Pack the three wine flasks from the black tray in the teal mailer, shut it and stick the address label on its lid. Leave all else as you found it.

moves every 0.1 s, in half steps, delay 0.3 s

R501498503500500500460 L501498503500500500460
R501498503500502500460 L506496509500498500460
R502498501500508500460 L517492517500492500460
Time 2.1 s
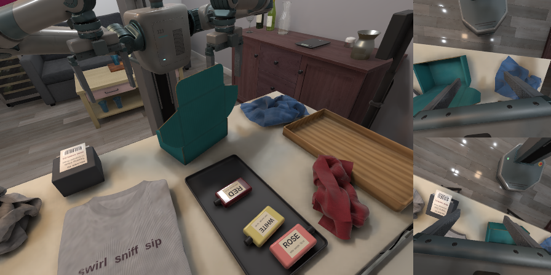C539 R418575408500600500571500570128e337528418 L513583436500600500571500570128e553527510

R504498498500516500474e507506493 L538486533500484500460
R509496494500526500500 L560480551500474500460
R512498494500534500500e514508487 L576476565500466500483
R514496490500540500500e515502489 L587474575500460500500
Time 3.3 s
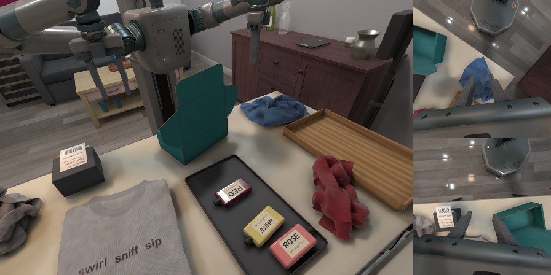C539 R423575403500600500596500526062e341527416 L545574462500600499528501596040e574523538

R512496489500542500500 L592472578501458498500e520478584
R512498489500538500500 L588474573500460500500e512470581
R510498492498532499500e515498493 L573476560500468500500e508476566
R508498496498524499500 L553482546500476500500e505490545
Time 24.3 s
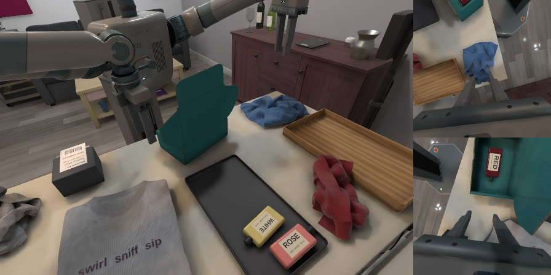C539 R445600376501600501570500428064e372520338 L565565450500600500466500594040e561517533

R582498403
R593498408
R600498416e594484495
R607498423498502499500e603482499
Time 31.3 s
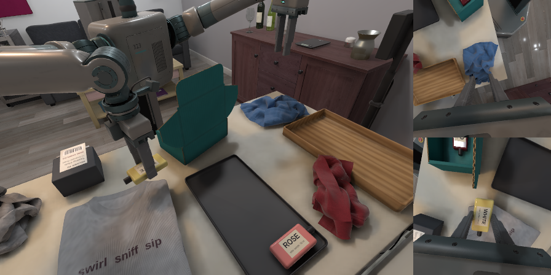C539 R452601346501600499568499427052e369525337 L566565450500600500466500594040e561517533

R487498620
R512498623502496501500e570450497
R540498618
R561498608
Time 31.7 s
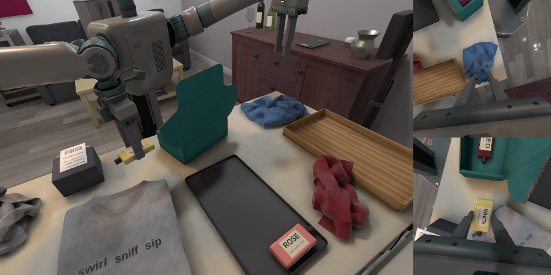C539 R441601365501600499569499427052e360527338 L565565450500600500466500594040e561517533

R584498597502498501500e657436509
R598500590e666444517
R607498584e666448530
R609500581501498498500e657462536
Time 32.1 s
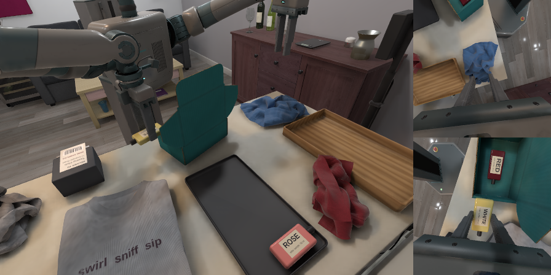C539 R448601384500600499570499428052e376518338 L566565450500600500466500594040e561517533

R602498573e639472538
R589500564e619486536
R568498550e585494528
R545500534501498498500e557498520
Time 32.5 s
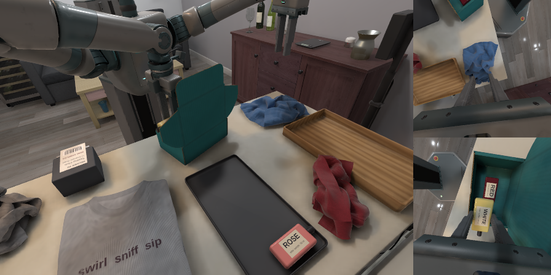C539 R466601398499600499571500429052e405507343 L566565450500600500466500594040e561517533

R524498519
hold
R501498503501500498500
R500498500
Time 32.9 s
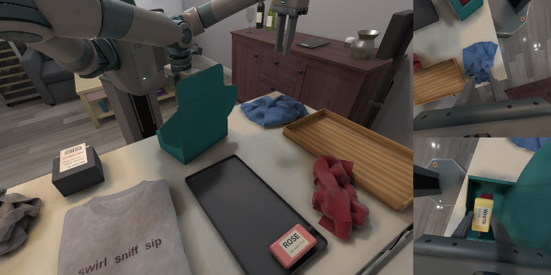C539 R478601407499600500571500430052e422505349 L566565450500600500466500594040e561517533

hold
R500500500
R501512498
R503530495
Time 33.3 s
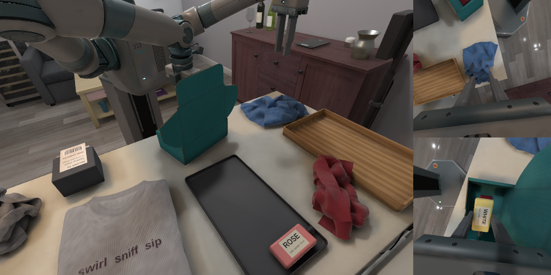C539 R478601407500600500571500430052e423505349 L566565450500600500466500594040e561517533

R505556493
R505578493e533546491
R503582495e535548492
R501574498e531544494
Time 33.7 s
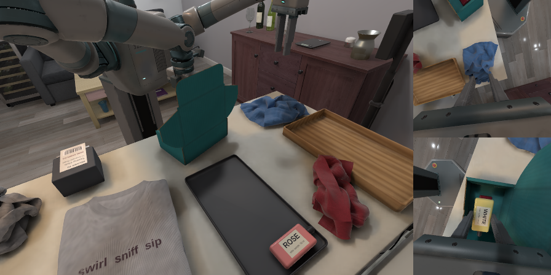C539 R479604406500600500571500430052e424506349 L566565451500600500466500594040e561517533

R500550500
R497528501
R498510499
hold
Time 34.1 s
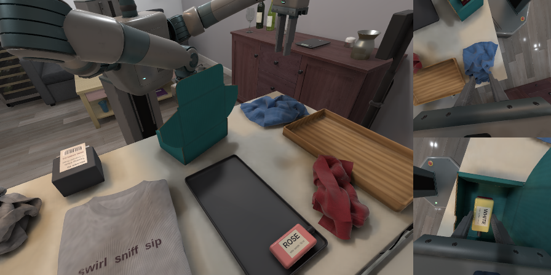C539 R480618406500600500571500430052e429514348 L566565450500600500466500594040e561517533

hold
hold
R499500502500500500512
hold
hold
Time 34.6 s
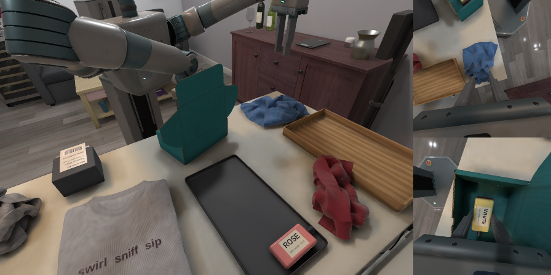C539 R480620405500600500571500430052e430516347 L566565451500600500466500594040e561517533

hold
hold
hold
R497494501
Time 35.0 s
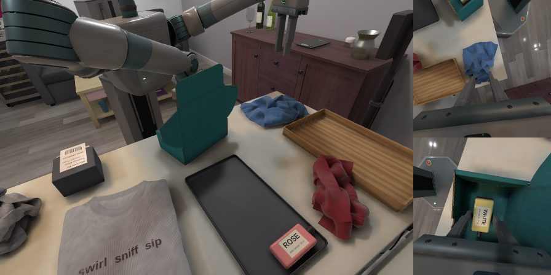C539 R480621405500600500571500430064e430517347 L566565450500600500466500594040e561517533

R497486501
R497472501
R497448501
R495424497
R484412489e452452503
R470414477500502500500
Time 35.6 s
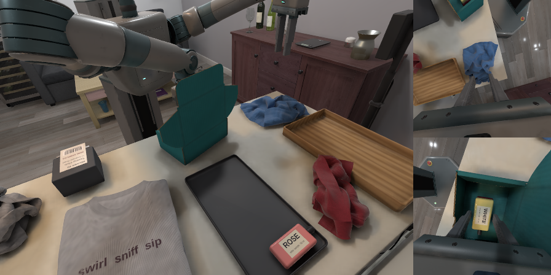C539 R480618406500600500571500430064e429515347 L566565450500600500466500594040e561517533

R446434458
R427456440499504502500
R410480426499504502500e373520463
R402492417499506502500e359532465
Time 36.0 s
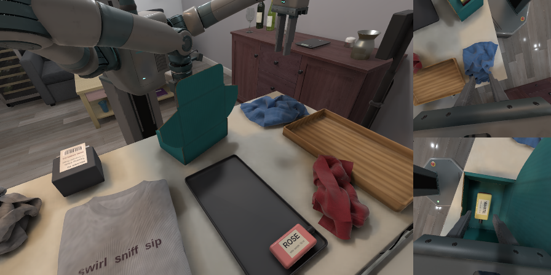C539 R477603403501600500571499430064e421508347 L566565451500600500466500594040e561517533

R398498415e351544470
R403498411500506500500e348552477
R418498404e359556485
R435500394499506502500e384558492
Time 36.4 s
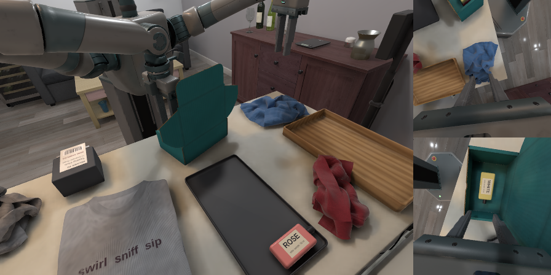C539 R462599389501600500569500428064e399509341 L566565450500600500466500594040e561517533

R464500387e417548496
R493500383498506503500
R527498387499506502500
R552498393
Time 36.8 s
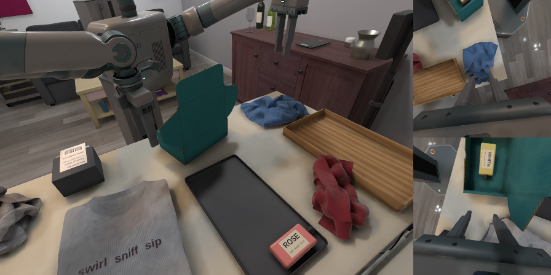C539 R448599372501600501567500426064e372520338 L565565450500600500466500594040e561517533

R577498403497504501500e569486492
R598498412497506501500e595476493
R611498424e613474495
R619498434496506499500e620480498
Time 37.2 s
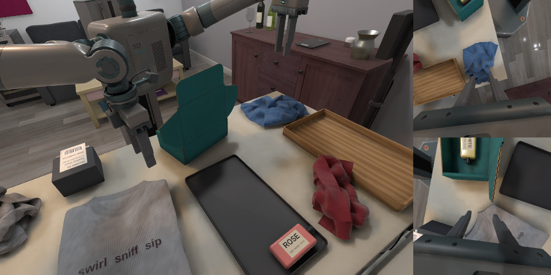C539 R452599352500600502565501424064e368525337 L566565450500600500466500594040e561517533

R625498443e627486503
R629498448497506498500e631492508
R629498451e635500513
R631498452498506499500e638510518
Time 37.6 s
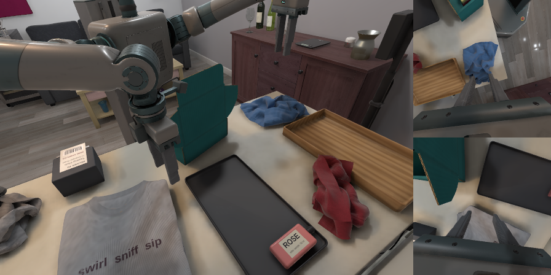C539 R471600338499600501562501422064e385521336 L566565450500600500466500594040e561517533

R630498454e641514525
R630500454497506498500e644522531
R630500454e645530540
R627500454497504498500e650540550
